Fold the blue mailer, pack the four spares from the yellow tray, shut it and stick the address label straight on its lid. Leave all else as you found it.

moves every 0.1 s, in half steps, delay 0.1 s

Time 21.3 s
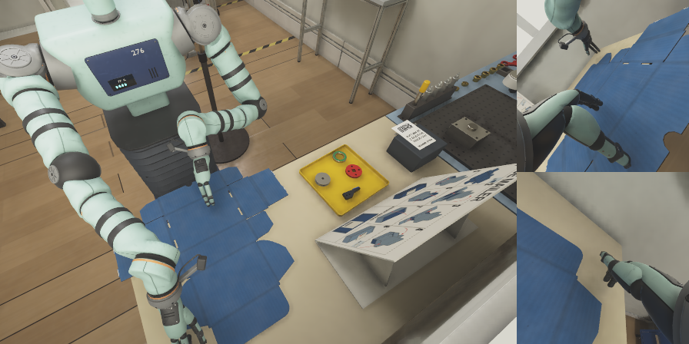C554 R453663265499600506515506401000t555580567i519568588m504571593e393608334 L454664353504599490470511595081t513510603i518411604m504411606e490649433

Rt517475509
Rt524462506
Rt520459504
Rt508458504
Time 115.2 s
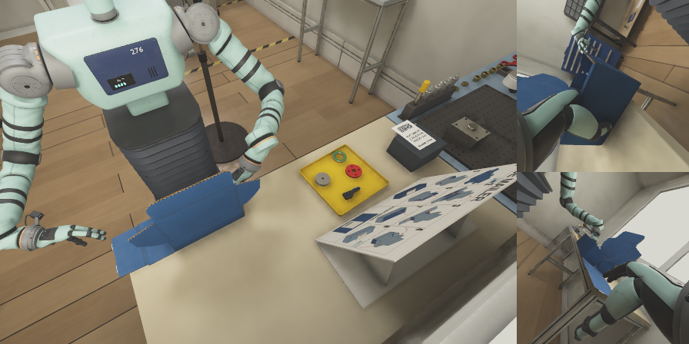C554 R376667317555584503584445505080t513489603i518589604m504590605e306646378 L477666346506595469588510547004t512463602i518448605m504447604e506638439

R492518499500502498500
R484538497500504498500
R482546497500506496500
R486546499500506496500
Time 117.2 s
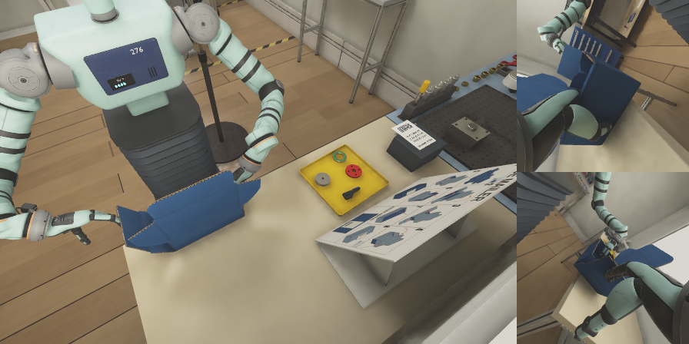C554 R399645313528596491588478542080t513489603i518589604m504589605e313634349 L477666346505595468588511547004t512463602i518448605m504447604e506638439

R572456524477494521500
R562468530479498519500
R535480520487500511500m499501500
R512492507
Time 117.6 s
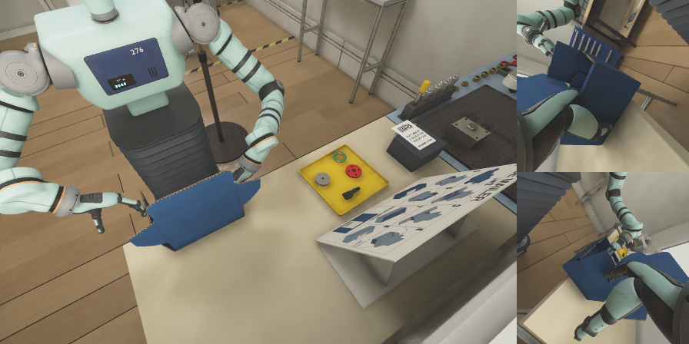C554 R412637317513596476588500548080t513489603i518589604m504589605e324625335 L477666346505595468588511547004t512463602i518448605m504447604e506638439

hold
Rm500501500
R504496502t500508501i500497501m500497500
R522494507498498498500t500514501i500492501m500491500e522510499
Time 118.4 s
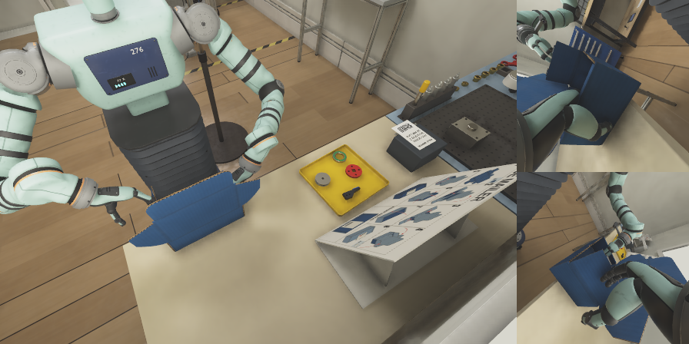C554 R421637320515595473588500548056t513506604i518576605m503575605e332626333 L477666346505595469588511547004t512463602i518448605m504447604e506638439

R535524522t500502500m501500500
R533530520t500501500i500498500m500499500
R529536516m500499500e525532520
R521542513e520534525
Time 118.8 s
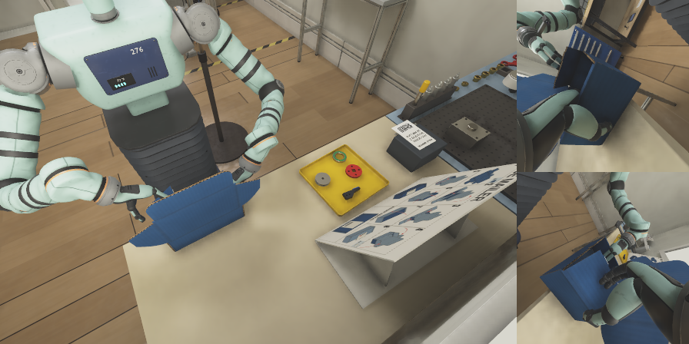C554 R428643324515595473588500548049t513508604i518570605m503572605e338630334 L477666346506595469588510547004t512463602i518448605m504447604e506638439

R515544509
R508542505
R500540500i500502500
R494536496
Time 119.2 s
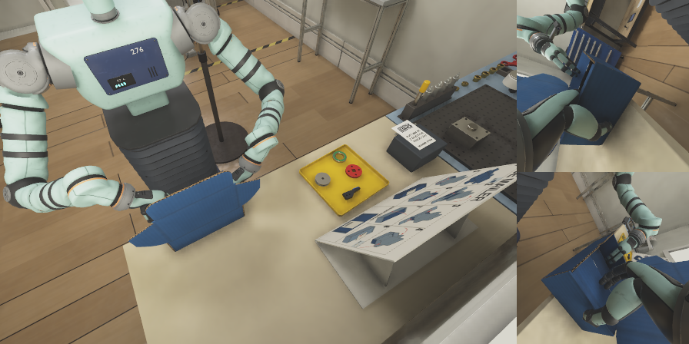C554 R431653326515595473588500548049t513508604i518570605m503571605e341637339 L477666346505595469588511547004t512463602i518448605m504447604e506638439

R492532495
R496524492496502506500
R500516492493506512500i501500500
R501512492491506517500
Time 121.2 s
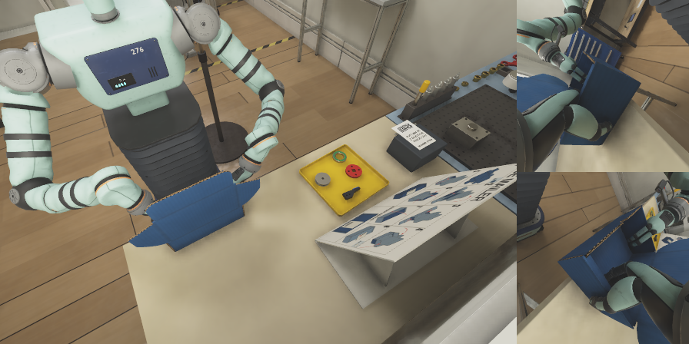C554 R430662321488591460588528538024t515530605i519567606m503567607e347635337 L477666346505595468588511547004t512463602i518448605m504447604e506638439

Rt502524491i502483497
Rt501524490i500484496
Rt500524489i498485495m500490496
R504500504500500502500t500524489m500492497
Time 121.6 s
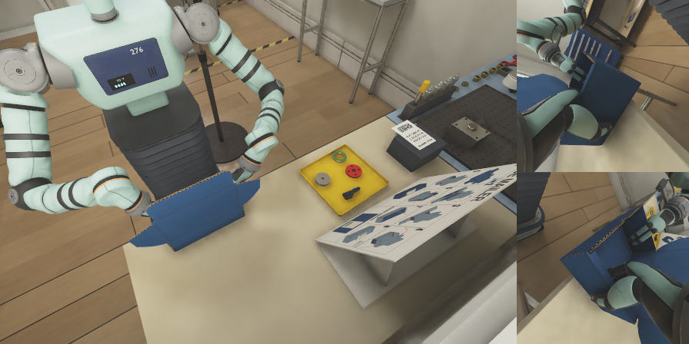C554 R429662320488591459588529537005t515536604i522554604m503555603e347635337 L477666346506595469588510547004t512464602i518448605m504447604e506638439

Rt500524488i498490497m500491496
hold
R504500504502500498500
R502500504507496488500t499512493m501490495
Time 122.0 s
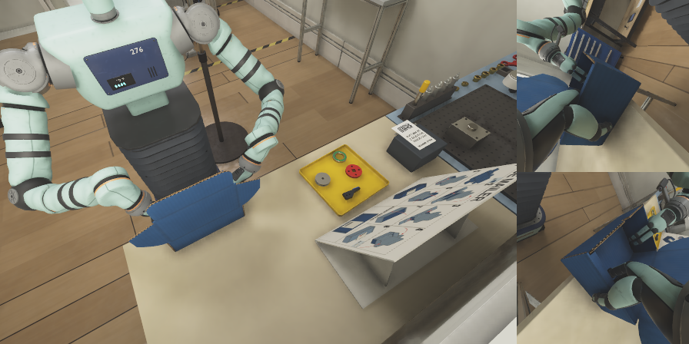C554 R429662320487591460588529537005t514536604i521553604m502554603e347635337 L477666346506595469588510547004t512464602i518448605m504447604e506638439

R500502502512490475500t500514491m501489495
R500502500516488471500t500517490m501489495
R498502500518488471500t502524485m501490495
R498502500518488469500t503527483
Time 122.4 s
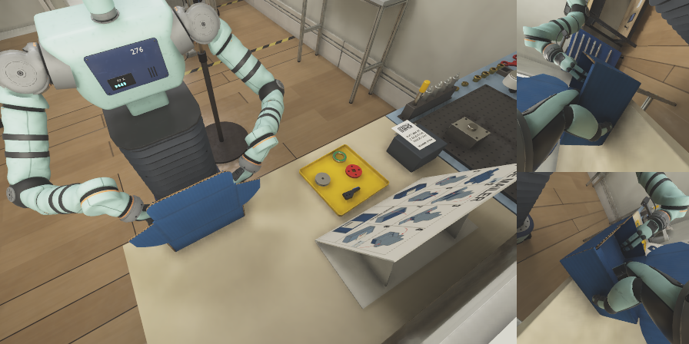C554 R429662320506595469589509545004t513534603i521551603m502551602e342638340 L477666346506595469588510547004t512464602i518448605m504447604e506638439

R498502500516490471500t503526484
R500502500509494481500
hold
hold
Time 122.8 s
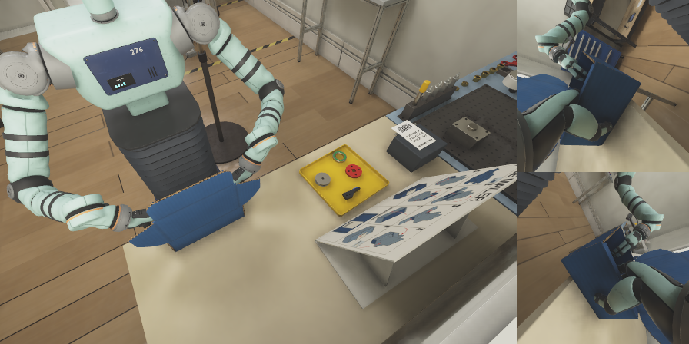C554 R429663320524595478586491551003t513537601i521553604m501553603e336641344 L477666346506595469588510547004t512464602i518448605m504447604e506638439

R504510504t501509497i497500501m502504503
R502520502t500498502i496500501m502502502
R502526502t501502500i497497499m502500501e505516516
R504526502t502504499i498494498m501496499
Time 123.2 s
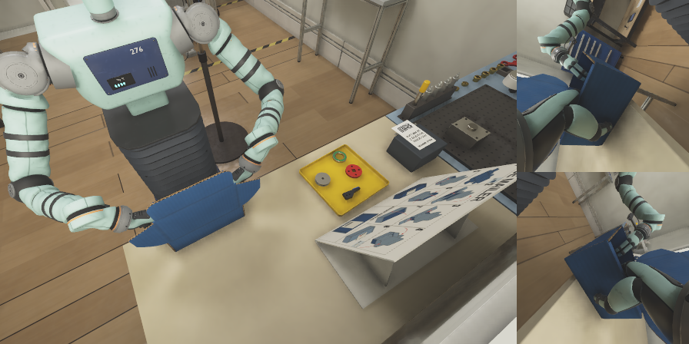C554 R428665320524595478586490551007t512536602i518555605m503556605e336642345 L477666346506595469588510547004t512464602i518448605m504447604e506638439

R502520502t502508497
R500526502t502507498i500495499
R500530500t502507498m500499500
R502532500
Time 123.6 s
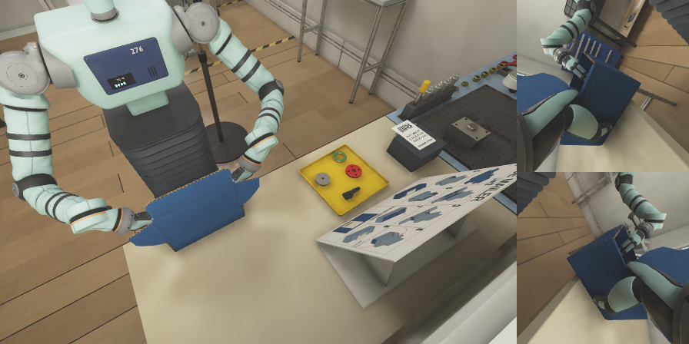C554 R429666320524595479586489550005t512535603i518552604m503554604e337643347 L477666346506595469588510547004t512464602i518448605m504447604e506638439

R502532500
hold
hold
R500514498 L502504500
R502498496 L504496498
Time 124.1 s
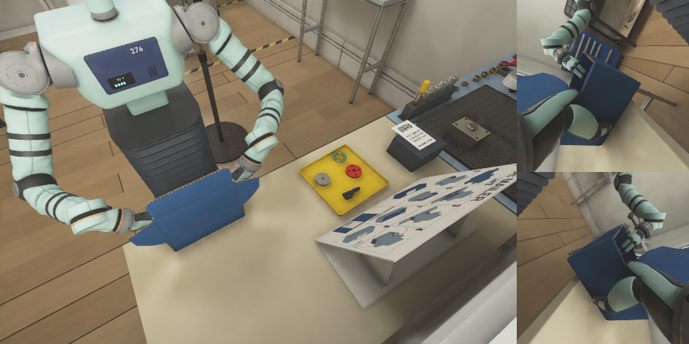C554 R429666321524595480586489550005t511534603i518552604m503553604e337643346 L477666346506595469588511547004t512464602i518448605m504447604e506638439

R511496483t502508497m500498499 L511494483
R520498469 L518494469
R525498456498498498500i499494498 L523494458
R529498450 L525496454500498498500
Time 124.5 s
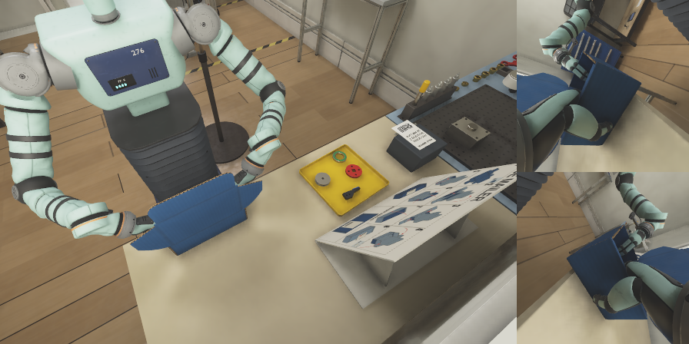C554 R431666316523595479586490551005t512535603i518553605m503554605e339642344 L480665342506595469588510547004t513464602i519448605m504447604e507637436

R527498454e545488483 L523498456
R522498463e537490490 L520498465
R511502481 L511502481
R502506496 L502504496
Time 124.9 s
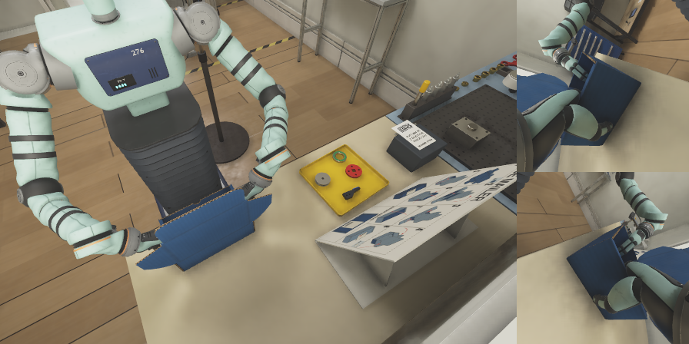C554 R437666306524595479585490551005t512535603i517553605m503554604e348638340 L485665333506595469588509547004t513464602i519448605m504447604e506634427

R498508502498500500500 L498504502
hold
hold
R500498500500500500500 L500498500500500500500
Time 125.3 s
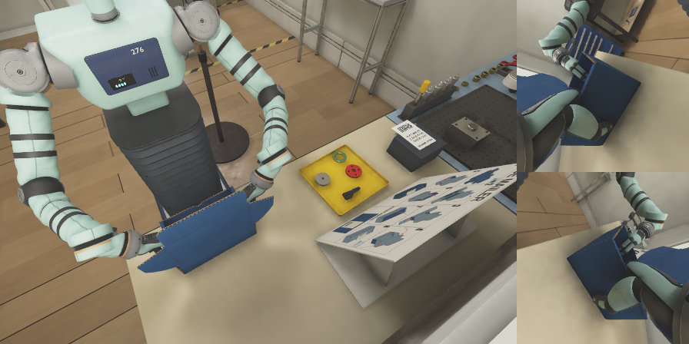C554 R437666305524595479585490551005t512535603i517553605m503554604e349638340 L486666332507595469587510548004t513464602i519448605m504447604e506634426

hold
hold
hold
hold
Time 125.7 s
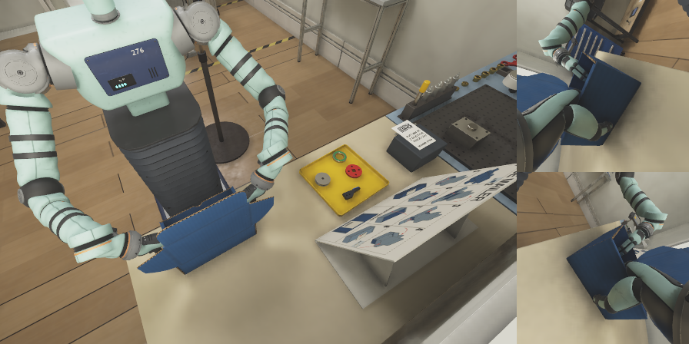C554 R437666305524595480585490551005t512535603i517553605m503554604e349638339 L486666332506595469587510548004t513464602i519448605m504447604e506634426

R498496502500500500500 L498496502
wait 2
Rt500507497
Rt500506498i500496499 Lt501484492i499513495m500505498
Rt500502500i500498500m500499500 Lt500494498i499505499m500502500
Rt501500500i500501500m500501500 Lt500501500i500499500m500499500
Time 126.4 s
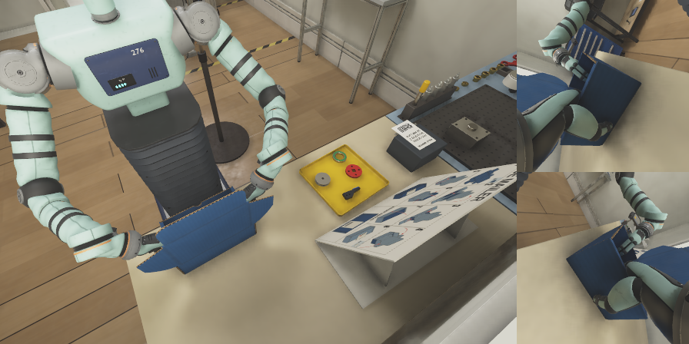C554 R437666305524595480585490551005t512535603i517553605m503554604e349638339 L486665332506595469587510548004t513464602i519448605m504447604e506634426

Rt501499500i500501500 Lt500501500i500499500
Rt500498500i500502500m500502500 Lt500502500i500499500m500498500
Rt500498500i500502500m500503500 Lt500502500i500498500m500498500
Rt500494500i500504500m500505500 Lt500506500i500495500m500495500
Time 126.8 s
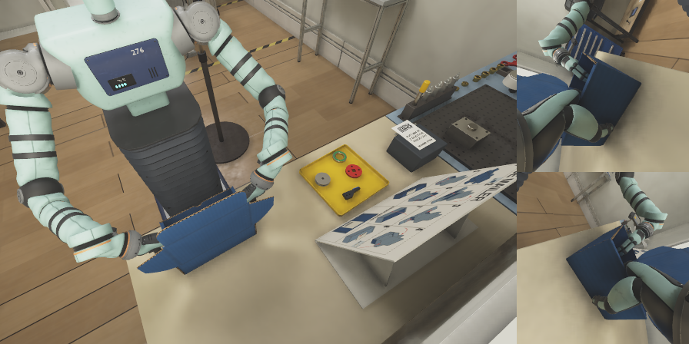C554 R437666305524595480585490551010t512533603i517555605m503556605e349638339 L486665332506595469587510548009t512466603i519445605m504445605e506634426

Rt500491501i500505500 Lt500510501i500494500
Rt501491501i500503500m500501500 Lt500510501i499497500m500498500
Rt501493501i500500501m500499501 Lt500508501i499500500m500501500
Ri500498500 Li499502500
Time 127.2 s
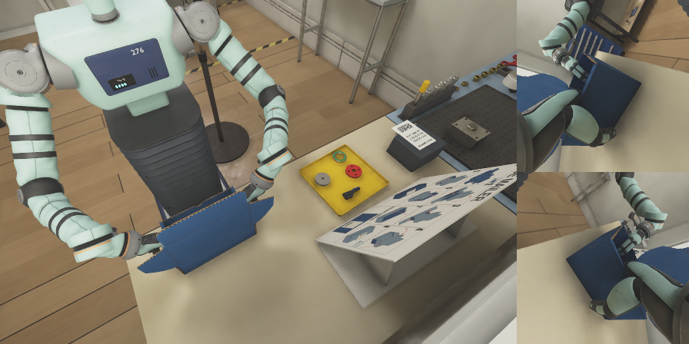C554 R437666305524595480585490551022t512524604i518559605m503559605e349638339 L486665332506595469587510548023t512476604i518440605m504441605e506634426

Rt500497500
Ri500499500 Li500501500
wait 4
R498498502498500498500
hold
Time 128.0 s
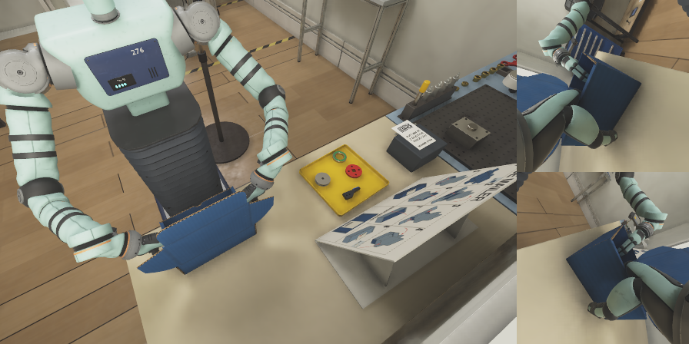C554 R437666305524595480585490551025t513521604i517558606m503558606e349638339 L486665332506595469587510548024t512479604i518442605m504442605e506634426

hold
R498460502t500497500i500503500m500503500 L500460502t500504500i500496500m500496500
R496420502t500491500i500509500m500508500 L500420504498498500500t500507500i500493500m500493500
R480408497502506504500t500486500i500514500m500513500 L505402510498494500500i500494500
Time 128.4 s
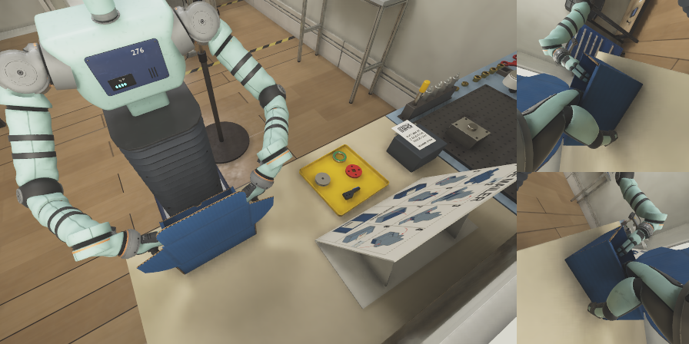C554 R437662305524595479585489551026t512520604i517558606m503559606e348637338 L486662332506595469587510548025t512479604i518441605m504441605e507633426

R459416493508512505500t500483500i500517499m500517499 L513402519500488502500
R435440484515522509500t500482500i500518499m500518499 L524408531502480504500
R414466477519530513500t500482499i500515500m500518500e441470488 L535416542504472506500
R404478474521532515500m500513500e436472494 L541422550502466508500
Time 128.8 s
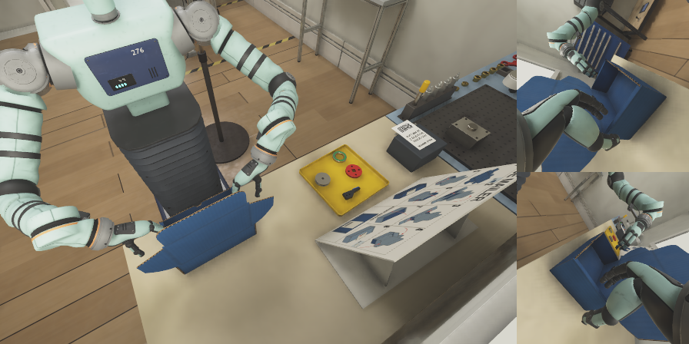C554 R429646303518597482590491542062t512502605i518577605m503577605e340628332 L489642336508595470582511556037t512485604i518435605m504435605e516623429

R402482474521532515500t500493499i500506499e434466496 L545428553502462508500
R402482474521534515500e436460500 L555440551505456510500
R408482476519532515500e444462501 L567454544505452510500e519466551
R445488485513518509500 L578482529505448510500e511482541
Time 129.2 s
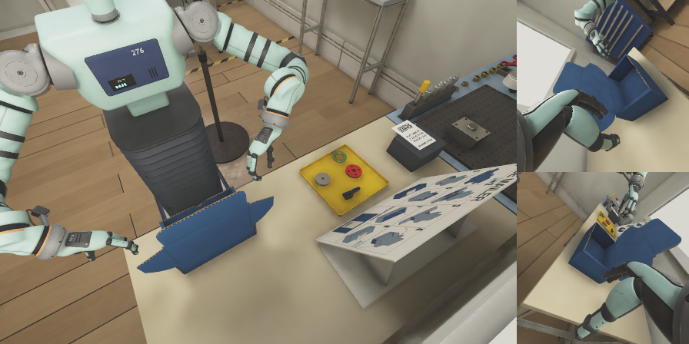C554 R407642298505600495598496517080t512490603i518588605m503590605e324621332 L500626347511596475561513578038t512485604i518435605m504435605e524613441

R484496495 L585506515505444512500e506492530
L590522504505442512500e503498518
R500498500500500502500 L592530500505442510500e498504506
L592532500506442508500e498506498
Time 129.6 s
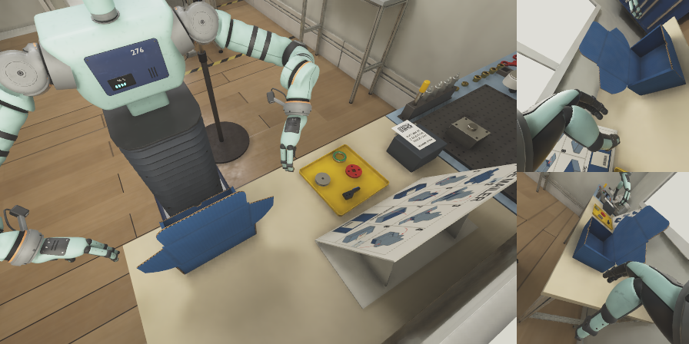C554 R400641296501600500600499509080t512489603i518589604m503590605e320618332 L518627351511598484523514596038t512485604i518435605m504435605e525611449

L590530500505442510500
L590532500505442510500
L592532500504442508500
L590532500504442508500
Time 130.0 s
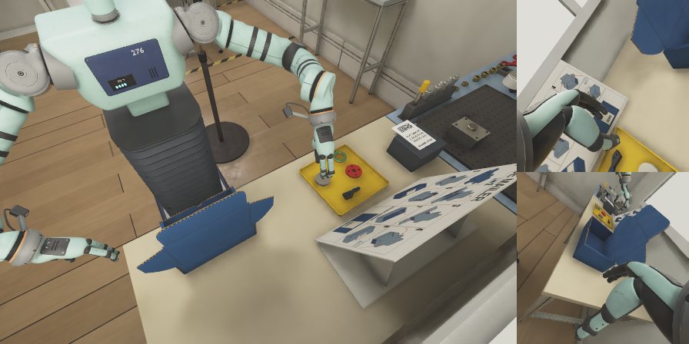C554 R400641296500600500600500509080t512489603i518589604m503590605e320618332 L539634351507599492478509597038t512486604i518435605m504435605e525611448

L590532498506442508500
L590532498506442508500
L584530501504446508500
L550518501502466504500
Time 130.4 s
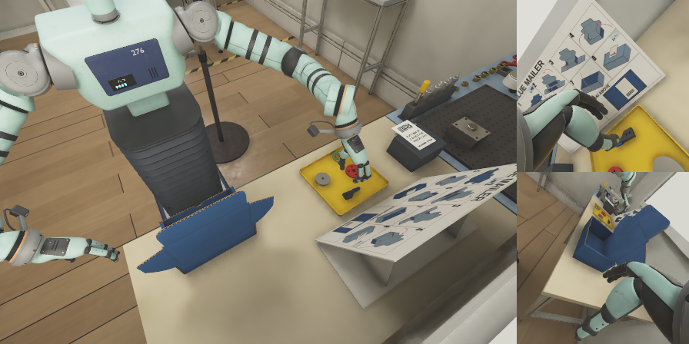C554 R400641296500600500600500509080t512489603i518589604m503590605e320618332 L559642351501600499438502578038t512486604i518435605m504435605e524612440

L514506501
hold
hold
hold
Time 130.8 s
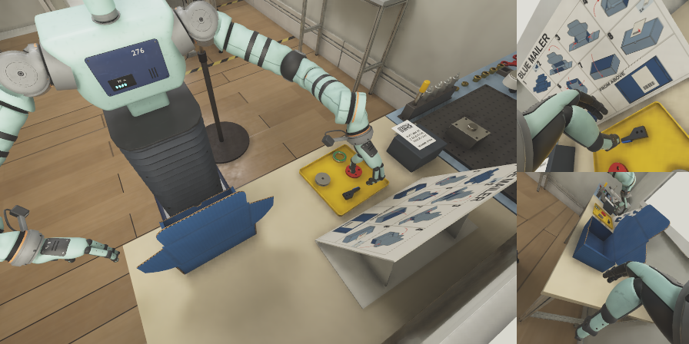C554 R400641296500600500600500509080t512489603i518589604m503590605e320617332 L566644351499600500427499568038t512486604i518435605m504435605e524611436

hold
L498542500500498500500t500498500i500503500m500502500
L498584500t501496500m500501500
L500586502t501488498i500508498m500504499
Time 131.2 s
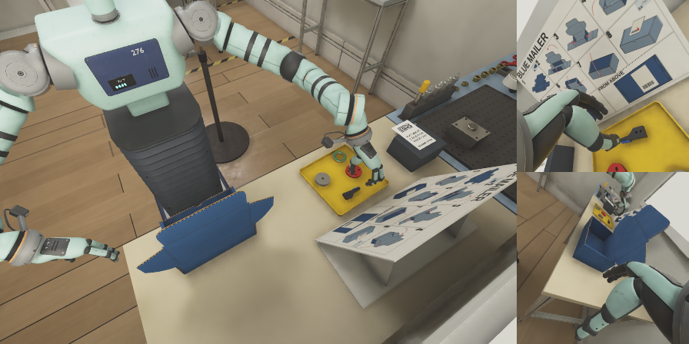C554 R400641296500600500600500509080t512489603i518589604m503590605e320617332 L566648351500600500427499568037t512485604i518436605m504435605e523613436

L500568502t500498500i500502500m500501500
L498550502t500502501i500499501
L498534502i500497501m500500501
L498516502
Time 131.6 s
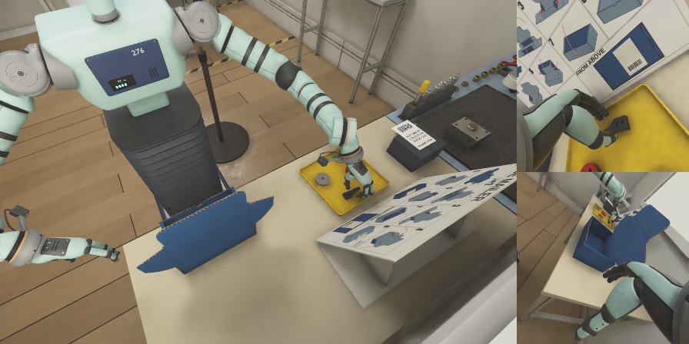C554 R400641296500600500600500509080t512489603i518589604m503590605e320618332 L566665350499600500426499568029t513480604i518440605m504438605e520619435

hold
R500498502 Lt500501500i500499500
hold
hold
Lt500495500i500505500m500505500
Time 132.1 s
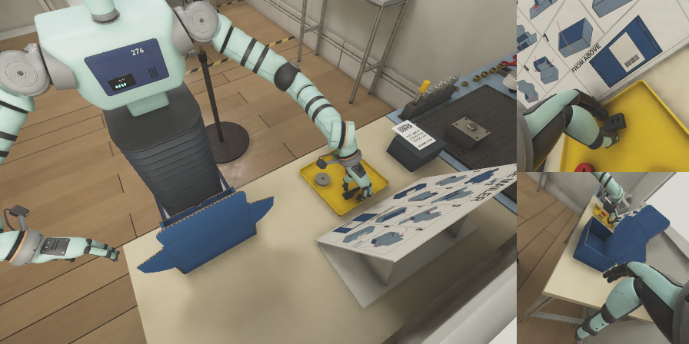C554 R400641296500600500600500509080t512489603i518589604m503590605e320618332 L566667350500600500426500568032t513483605i517438605m504438605e519620435

hold
Li500506500m500505500
Lt500495500i500506500m500505500
Lt500495500i500506500m500505500
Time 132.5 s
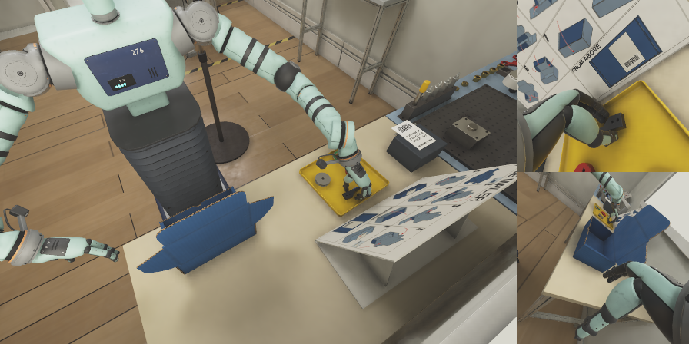C554 R400641296500600500600500509080t512489603i518589604m503590605e320618332 L566667350500600500426500568024t512480605i517443606m504443605e519620435

Lt500495500i500506500m500505500
Lt500495500i500507500m500505500
Lt500494500i500507500m500505500
Lt500499499i500502499m500505499
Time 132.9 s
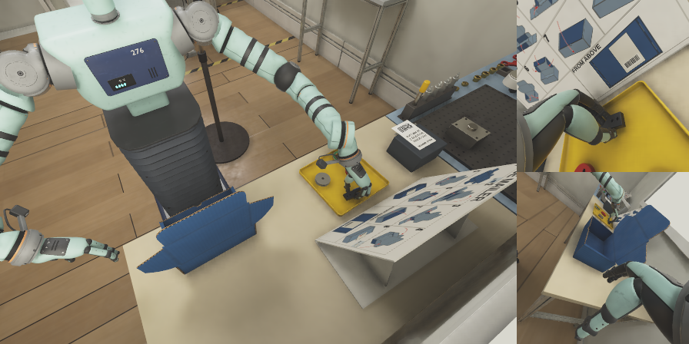C554 R400641296500600500600500509080t512489603i518589604m503590605e320618332 L566667350500600500426500568014t512476605i518448606m504450606e519620435

Lt500497499i500504499m500501500
Lt501489497i500509497m500502499
Lt502481494i499514495m500503498
Lt503477492i499518494m500506497
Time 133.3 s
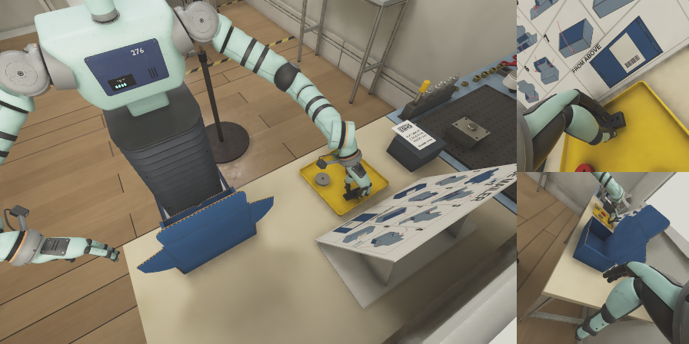C554 R400641296500600500600500509080t512489603i518589604m503590605e320618332 L566667350500600500426500568012t512474605i518449606m504451605e519620435

Li499517493
Lm500506497
hold
hold
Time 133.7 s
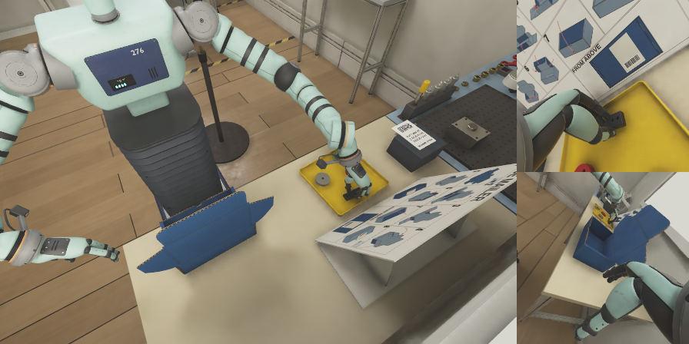C554 R400641296500600500600500509080t512489603i518589604m503590605e320618332 L566667350500600500426500568010t512473605i518450606m504452605e519620435

hold
hold
L470472500502510500500
L438444498502520500500
L416442495500528500500t503480493i499515495m500505498
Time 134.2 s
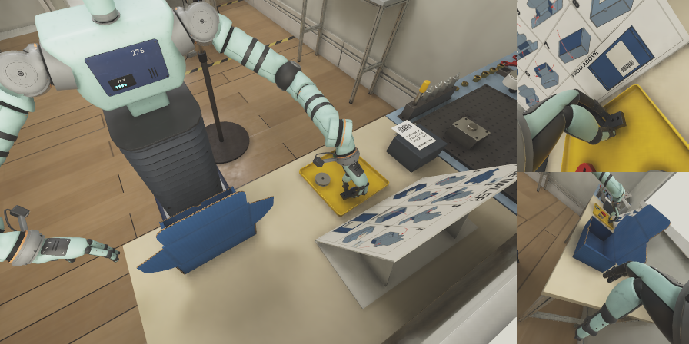C554 R400641296500600500600500509080t512489603i518589604m503590605e320618332 L562663350500600500430500571010t512473605i518450606m504452605e520620436

L401454492500534502500t503478492i499516494
L395464492500536502500
L395464490500536502500
L395466490500536502500
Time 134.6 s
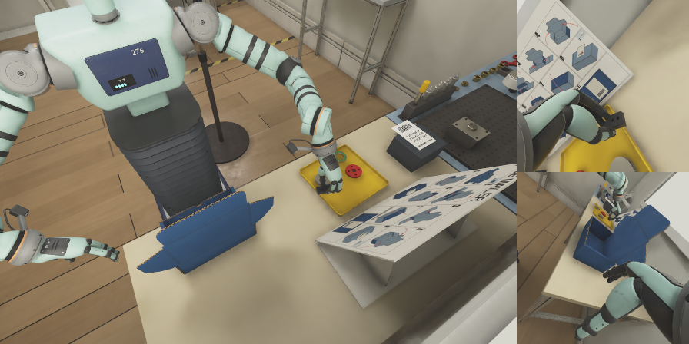C554 R400641296500600500600500509080t512489603i518589604m503590605e320618332 L540654348501600500450500586010t512473605i518450606m503452605e521620442

L395466490500536502500
L395466492502536502500
L395466490502538502500
L395470483500538502500
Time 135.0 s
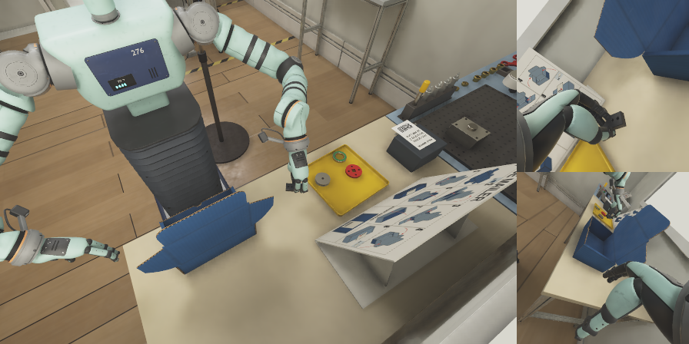C554 R400641296500600500600500509080t512489603i518589604m503590605e320618332 L518648346501600500474500597010t512473605i518450606m503452605e521619441

L396476474500538502500
L399484462500538502500
L403494452500538500500
L407500448500538500500
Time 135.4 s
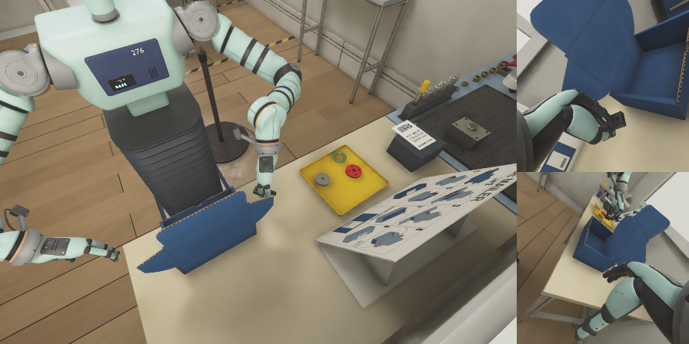C554 R400641296500600500600500509080t512489603i518589604m503590605e320618332 L496644339500600500503500600010t512473605i518450606m503452605e519619431

L408502446500538502500e457512425
L408502444500538502500e451510423
L410502443498536500500e449504425
L410502443498536500500e445498427
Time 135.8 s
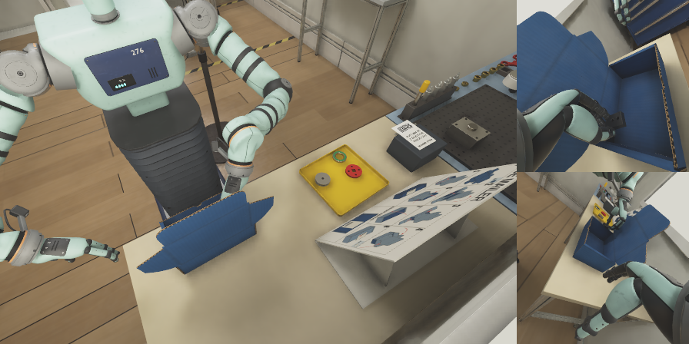C554 R400641296500600500600500509080t512489603i518589604m503590605e320617332 L475645326500600501532499595010t512473605i518450606m503452605e510621415

L412506443498536500500e439494428
L417518447498536500500e436498434
L423534453498532500500
L450564471498520502500
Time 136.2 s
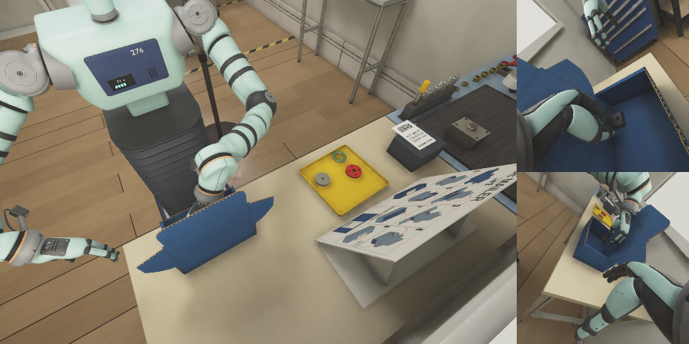C554 R400641296500600500600500509080t512489603i518589604m503590605e320617332 L456649313501600501556499583010t512473605i518450606m503452605e497620399

L481586489498508500500
L496574500498502500500
L500546504t505478492i499517493
L502522504t504481493i499515494
